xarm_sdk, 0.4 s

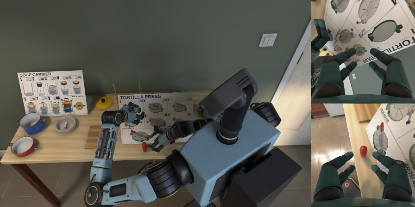R 409 92 95, 50 50 -71, 71 -70 1, 42, tips 18 -29 131, 19 29 131, -19 29 131, -19 -29 131. L 516 110 255, 38 -70 -60, 91 19 36, 30, tips 18 23 131, 19 -23 131, -19 -23 131, -19 23 131. Base. Camera -194 399 1080, 61 -35 -71, -52 -85 -4
right.set_servo_cartesian([408.9, 92.0, 95.3, 179.5, -44.5, 45.8])
right.set_gripper_position(318)
right.move_thumb(18.3, -29.1, 131.3)
right.move_index(18.6, 28.9, 131.0)
right.move_middle(-18.6, 28.7, 130.9)
right.move_ring(-18.6, -28.8, 131.0)
left.set_servo_cartesian([515.9, 109.7, 255.2, 149.3, 45.5, 78.9])
left.set_gripper_position(228)
left.move_thumb(18.4, 22.9, 131.0)
left.move_index(18.6, -23.2, 130.8)
left.move_middle(-18.6, -22.9, 130.9)
left.move_ring(-18.6, 22.9, 131.2)
base.move(0.0, 0.0, 0.0)

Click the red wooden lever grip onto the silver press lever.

right.set_servo_cartesian([408.0, 92.4, 89.8, 179.8, -45.2, 45.0])
right.set_gripper_position(316)
right.move_index(18.6, 29.0, 130.9)
right.move_middle(-18.6, 28.8, 130.9)
right.move_ring(-18.6, -28.9, 131.0)
left.set_servo_cartesian([516.0, 109.5, 255.1, 149.3, 45.5, 78.9])
left.set_gripper_position(227)
left.move_index(18.6, -23.1, 130.8)
base.move(0.0, -0.1, 0.0)
